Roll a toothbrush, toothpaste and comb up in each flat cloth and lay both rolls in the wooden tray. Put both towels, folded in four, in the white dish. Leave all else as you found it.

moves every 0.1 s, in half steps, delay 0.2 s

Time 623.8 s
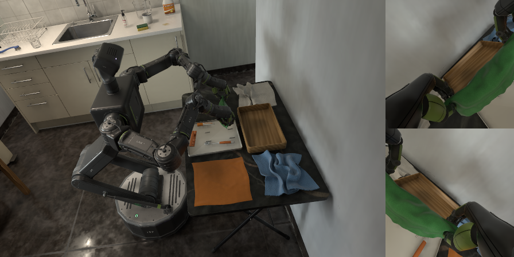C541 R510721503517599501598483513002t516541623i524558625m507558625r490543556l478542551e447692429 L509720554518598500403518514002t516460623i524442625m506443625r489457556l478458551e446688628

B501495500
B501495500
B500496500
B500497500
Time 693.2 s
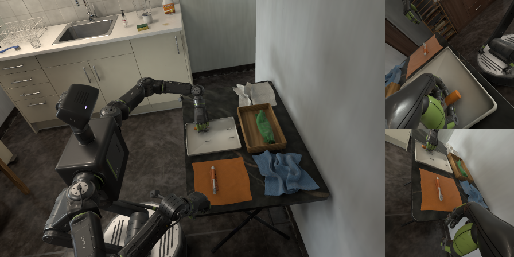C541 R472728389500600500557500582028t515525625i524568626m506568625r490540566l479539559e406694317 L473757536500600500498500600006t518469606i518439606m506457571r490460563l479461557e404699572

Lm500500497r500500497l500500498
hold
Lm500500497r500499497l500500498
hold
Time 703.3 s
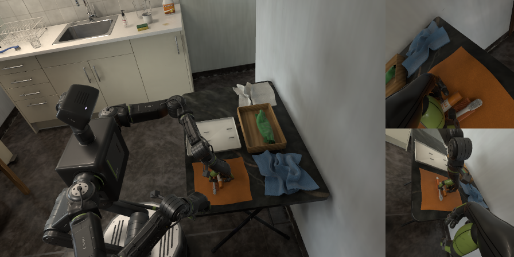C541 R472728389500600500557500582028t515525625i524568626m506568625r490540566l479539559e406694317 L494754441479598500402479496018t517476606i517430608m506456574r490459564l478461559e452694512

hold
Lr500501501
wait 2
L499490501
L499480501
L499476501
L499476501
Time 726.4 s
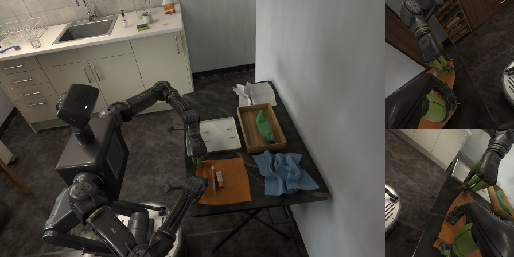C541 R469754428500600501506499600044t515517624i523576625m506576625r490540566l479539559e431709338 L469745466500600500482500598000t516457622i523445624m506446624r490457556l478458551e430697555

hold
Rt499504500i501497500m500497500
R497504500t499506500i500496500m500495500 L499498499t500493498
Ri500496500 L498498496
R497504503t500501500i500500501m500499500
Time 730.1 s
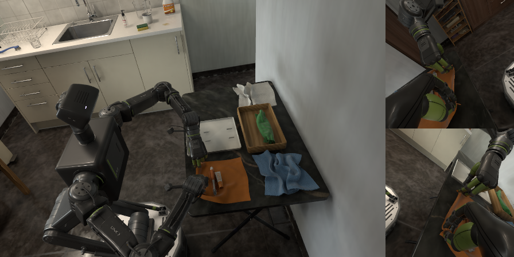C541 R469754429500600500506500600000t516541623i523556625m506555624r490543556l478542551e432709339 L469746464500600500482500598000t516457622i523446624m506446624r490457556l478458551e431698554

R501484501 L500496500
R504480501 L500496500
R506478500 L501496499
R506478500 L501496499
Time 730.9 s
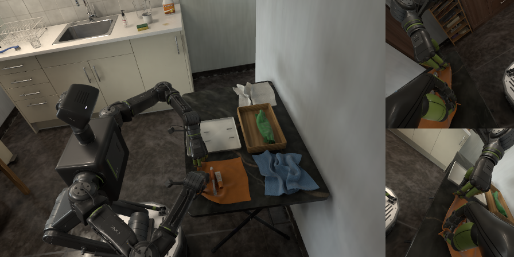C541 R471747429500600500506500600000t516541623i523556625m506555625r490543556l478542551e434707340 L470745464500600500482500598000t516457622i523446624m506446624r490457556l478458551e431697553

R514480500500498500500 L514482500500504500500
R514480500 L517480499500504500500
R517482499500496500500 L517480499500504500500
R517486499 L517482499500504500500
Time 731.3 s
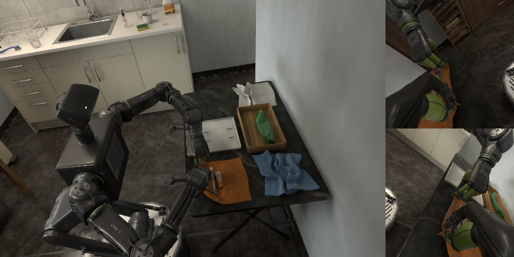C541 R474743429500600500505500600000t516541623i523556625m506555625r490543556l478542551e436705342 L473742464500600500485500599000t516457622i523446624m506446624r490457556l478458551e433696552

R517488499500498500500 L518486501499504499500
R517490499500498500500 L518490501500506497500
R518490501499496499500 L517492499500506500500
R520492499e510490512 L520492499500504500500
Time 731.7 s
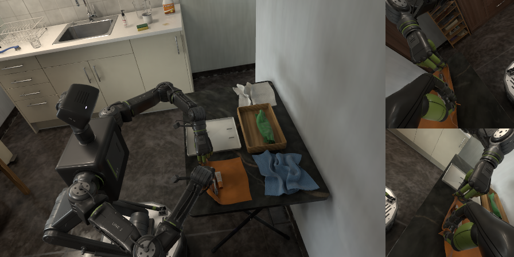C541 R478740429500600500503500600000t516541623i523556625m506555625r490543556l478542551e438704344 L477739464500600500488500599000t516457622i523446624m506446624r490457556l478458551e435696549

R520492499500498500500e510490512 L521494501500504500500
R520494499500496500500 L518494501500504500500
R511498500 L511496500
hold
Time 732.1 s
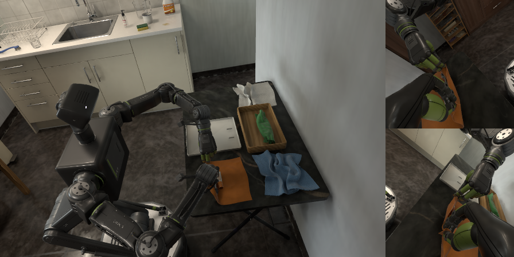C541 R483739429500600500500500600000t516541623i523556625m506555625r490543556l478542551e440703347 L482738464500600500492500600000t516457622i523446624m506446624r490457556l478458551e437696547

hold
hold
hold
hold
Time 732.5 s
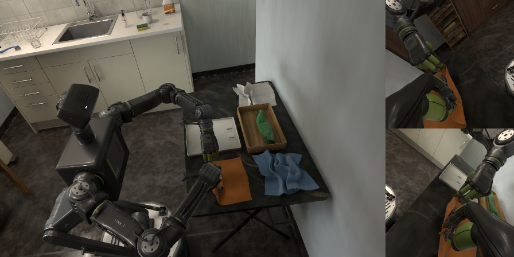C541 R484739429500600500499500600000t516541623i523556625m506555625r490543556l478542551e440703347 L483738464500600500492500600000t516457622i523446624m506446624r490457556l478458551e437696546

R511500500 L510500501
R523502499 L521504501
R525504499 L525506499
R525504499 L525504499
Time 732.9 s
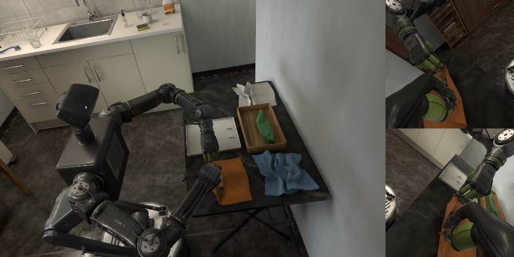C541 R486739429500600500500500600000t516541623i523556625m506555625r490543556l478542551e441703349 L485738464500600500493500600000t516457622i523446624m506446624r490457556l478458551e438696545

R521504501 L521504501501500499500
R518504501 L518506501
R517506499 L517508499
R517506499 L517508499e508496488
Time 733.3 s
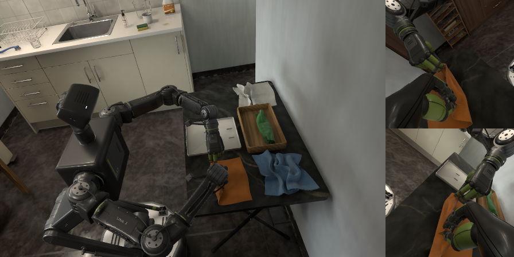C541 R491741429500600500499500600000t516541623i523556625m506555625r490543556l478542551e443703352 L490740464500600500492500600000t516457622i523446624m506446624r490457556l478458551e440697542

R516508498 L516508501e508496488
R514508500 L514508500e505508489
R513508501 L513508501e504510490
R511512500 L511512500e505508489
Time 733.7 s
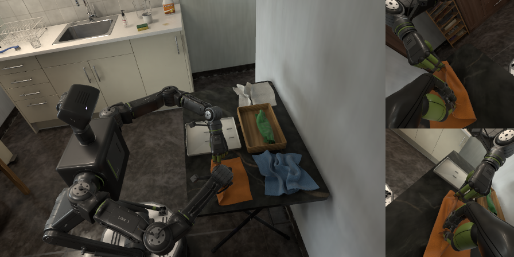C541 R495743429500600500500500600000t516541623i523556625m506555625r490543556l478542551e444704354 L494742464500600500492500600000t516457622i523446624m506446624r490457556l478458551e442698540

R510512498 L510512501e508504488
R508510500 L508510500
hold
R500498500501500499500
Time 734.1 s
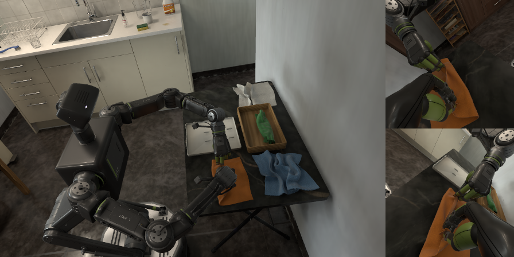C541 R498746429500600500500500600000t516541623i523556625m506555625r490543556l478542551e445705356 L497745464500600500492500600000t516457622i523446624m506446624r490457556l478458551e443699538

hold
hold
hold
hold
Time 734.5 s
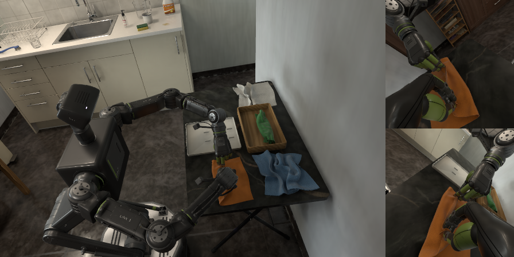C541 R499746429500600500500500600000t516541623i523556625m506555625r490543556l478542551e445706356 L497745464500600500492500600000t516457622i523446624m506446624r490457556l478458551e443699538

hold
hold
hold
R506500500 L503502500
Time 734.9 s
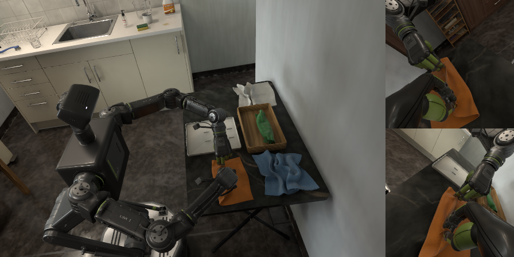C541 R499746429500600500500500600000t516541623i523556625m506555625r490543556l478542551e445706356 L497745464500600500492500600000t516457622i523446624m506446624r490457556l478458551e443699538

R513502501 L508506500
R516504501 L511508500
R513506498 L510508501
R508506500 L506508500
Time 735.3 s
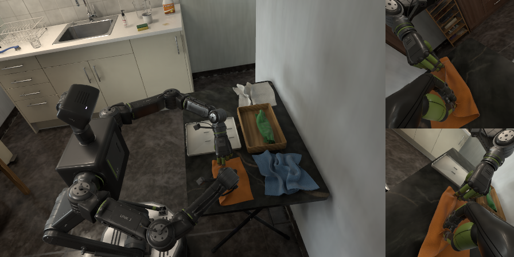C541 R501747429500600500500500600000t516541623i523556625m506555625r490543556l478542551e446706358 L499747464500600500492500600000t516457622i523446624m506446624r490457556l478458551e443700536

R506506500 L504506498
R503508500 L504508498
R503508500 L503508500
R500506500
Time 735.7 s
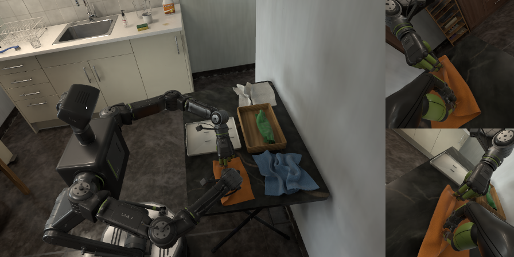C541 R503749429500600500500500600000t516541623i523556625m506555625r490543556l478542551e446706360 L501749464500600500492500600000t516457622i523446624m506446624r490457556l478458551e444701535

hold
hold
hold
hold
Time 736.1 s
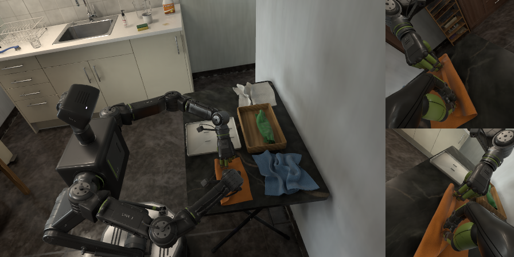C541 R503750429500600500500500600000t516541623i523556625m507555625r490543556l478542551e446707360 L501750464500600500492500600000t516457622i523446624m506446624r490457556l478458551e444701535

R499498499i500495499m499496498 L499498501
R498498496t500503499i500499500m500500499r500499502l500499501 L499498504t500499499i500500499m500499500r500501502l500501501
R497498494t499493501i501506500m500507500r500498506l501498505 L497498506t500509501i500493500m500492501r500502505l500501503
R497500494t499486502i500511501m500512501l500499506 L497498506t499516502i501488501m500487502r500504507l501503506
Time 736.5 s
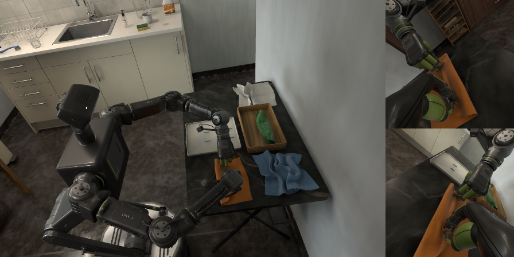C541 R503750429500600500500500600000t516541623i523556625m506555625r490543556l478542551e446707360 L501750464500600500492500600000t516457622i523446624m506446624r490457556l478458551e444701535

R498500496t499485502i501511501m500511501l501498507 L499498504t499516502i500488501r500502507l501502507
R500498494t500490501i500510501r500500502 L499498504
Rt500496500r500500502 Lr500499503
R498496496i500504500 L497496503r500500502l500500501
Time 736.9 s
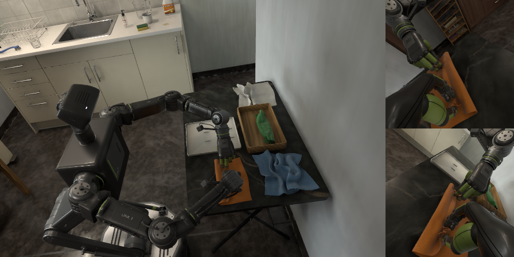C541 R503750428500600500500500600023t515528625i524566626m506566625r490541562l478539558e446707359 L501750465500600500492500600022t515471624i524434625m506434626r490460564l479461558e443701536

R500492494r500500502l500500501 L499492504l500500501
R503488494i500500499r500500502 L502488504
R504482496i500498500r500500502e504486504 L504482504
R507478496i500497500e506482505 L507476504
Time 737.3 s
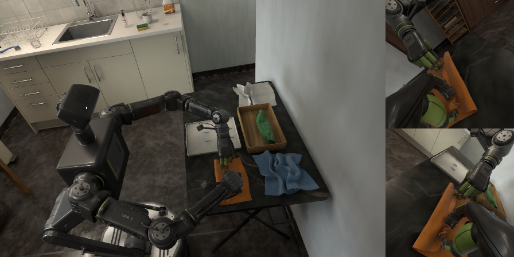C541 R504749427500600500500500600028t515526624i524570626m506567625r490540564l478539559e446706359 L501749466500600500492500600026t515474624i523432625m506433626r490460566l478461559e443701536

R508476494 L509474505
R508478494 L509476505
R510478493500500497500 L512478508500500497500
R511482491500500492500 L512480511500500492500
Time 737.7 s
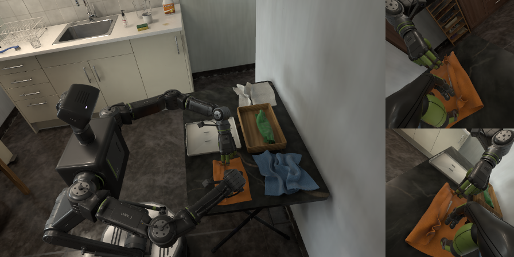C541 R505745426500600500500500600026t515526624i524568625m506567625r490540566l478539560e447703360 L503745467500600500492500600026t515474624i523432625m506433626r490460566l478461560e444699535

R515482490500500492500 L513482512501500490500
R517482488500500492500 L516482512501500490500
R519484488501500490500 L520482514500500492500
R519484488501500490500 L520482514500500492500
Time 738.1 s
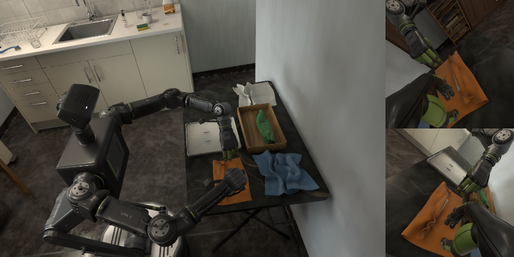C541 R509741424505600500499500600026t515526624i524567625m506567625r490540566l478539560e447701360 L507741470506600500492500600026t515474624i523432625m506433626r490460566l478461560e444697536

R511488491500500494500 L512490508
L503496503
hold
hold
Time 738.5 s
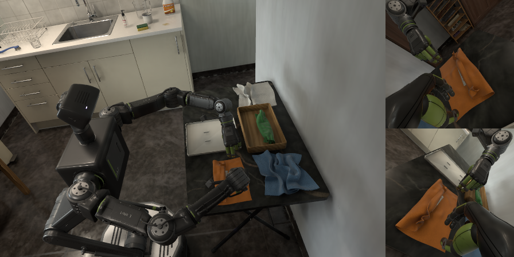C541 R513739422510599500499500600026t515526624i524567625m506567625r490540566l478539560e447700360 L511738472510599500493501600026t515474624i523432625m506433626r490460566l478461560e444696536

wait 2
L496496499
R497500500
hold
R497498500
hold
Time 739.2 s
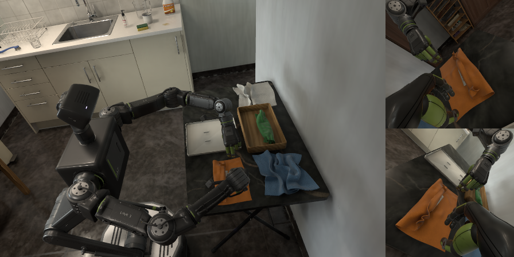C541 R513739422510599500499500600026t515526624i524567625m506567625r490540566l478539560e447701359 L510738472510599500492501600026t515474624i523432625m506433626r490460566l478461560e444696536

R497498500500502500500t500501500i500499500m500499500 L500498500500498500500m500501499
R500500500500514500500t500506499i500497499m500497499l501500499 L500500500499486499500t501495499i500501500m500503499r500500499l500500499
R504502498501526501500t500501500i500499500m500499500l501500500 L501504499497474500500t500498500i500502500m500501500r500499500l501500500
R504502498501532501500 L503504500499468501500t501495499m500502499r500500499e492494514
R504504498501532501500t500498500 L503504500499468501500t501491498i500504499m500504498r500500497l501499498
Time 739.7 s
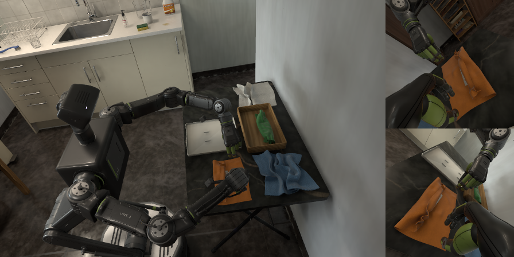C541 R513740422510600500510499600021t515529624i524565625m506565625r490540566l479539559e446701358 L511739472510599500482502598022t515471624i523433625m506435625r490460566l478461559e443697538

R504504498501532501500 L504502498499468501500t500501500i500501500m500499500r500500501l500499500
R504504501503532503500 L503504500499468501500r500500501l500500501
R506502500503532503500e494496489 L503502500499468501500
R504504498501532501500 L504502498499466501500t500503501
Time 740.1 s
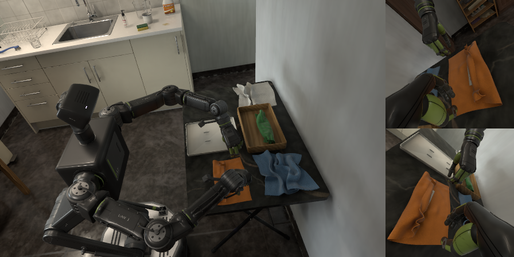C541 R514741422508600499534499594024t515528624i524566625m506566625r490540566l479539560e445701354 L512740472508600502459502591019t515469623i523435625m506435625r490460566l479461559e441695540

R504502498501532501500 L506502500497466500500
R504504498501532501500 L504504501497468500500
R506502500501534501500 L503504500499468501500e499488501
R506502500501532501500 L503502500499468501500
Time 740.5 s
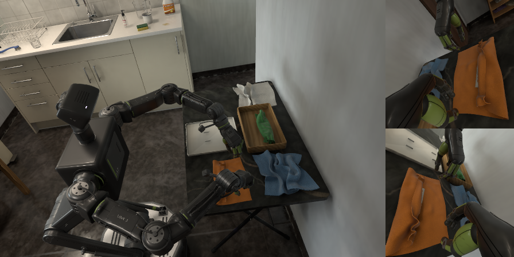C541 R516742421505600498556498583024t515528624i524566625m506566625r490540566l479539560e443701352 L513741472506600502437503578023t515472624i523435625m506434625r490460566l479461560e441694542

R504502498503532500500 L503502500499468501500
R504506498501532501500 L503504500499466501500
R504504498501532501500 L504502498499466501500
R506502500501532501500 L504504498499468501500e508492488
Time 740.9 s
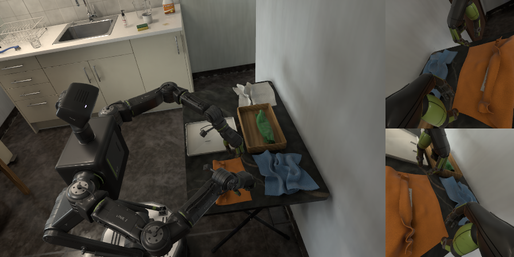C541 R517744421504600498574498567024t515528624i524566625m506566625r490540566l479539560e443700352 L514742472504600502420502560023t515472624i523435625m506434625r490460566l479461560e441692541

R504504498501532501500e506492505 L503504500499468501500
R503504500501532501500 L503502500499468501500
R504500498501534501500 L503502500497466503500
R506504500502532504500 L504504498499466501500
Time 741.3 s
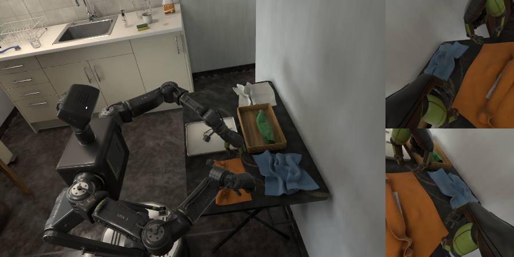C541 R519745421502600499588498547024t515528624i524566625m506566625r490540566l479539560e444699352 L515744472502600501408502538023t515472624i523435625m506434625r490460566l479461560e442691539

R506504500503532503500 L504504498499468501500
R504504498501530501500 L503504500499470501500e511496483
R501502499500518500500 L501500501500482500500
L500498500500494500500
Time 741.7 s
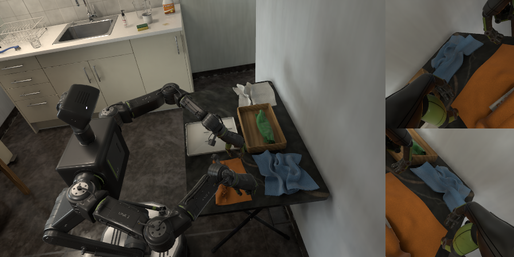C541 R520746421500600500597500524024t515528624i524566625m506566625r490540566l479539560e445699355 L516745472500600500401500515023t515472624i523435625m506434625r490460566l479461560e444690536

hold
R497496500500500500500
R497498500 L497500500
R499512501 L496512499
R500524503 L496524499
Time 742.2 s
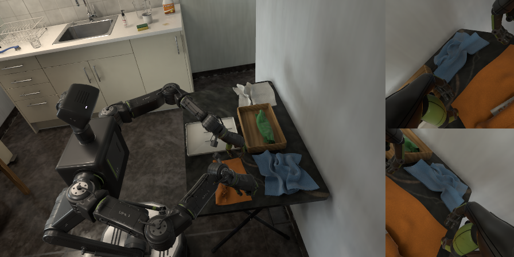C541 R520746421500600500598500521024t515528624i524566625m506566625r490540566l479539560e446698356 L517745472500600500401500512023t515472624i523435625m506434625r490460566l479461560e444690535

R500526503 L497526500
R499520501 L499520501
R497516500 L497516500
R497512500 L497512500
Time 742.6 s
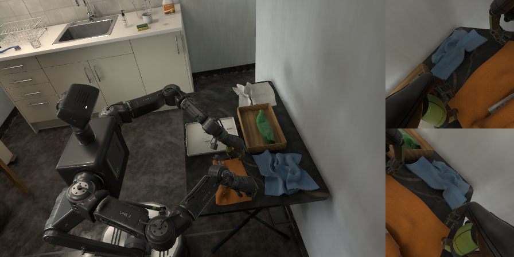C541 R520751421500600500598500521024t515528624i524566625m506566625r490540566l479539560e446701356 L516750472500600500401500512023t515472624i523435625m506434625r490460566l479461560e444693535

R500508500 L499506499
R500506500 L500504500
Li501499500
hold
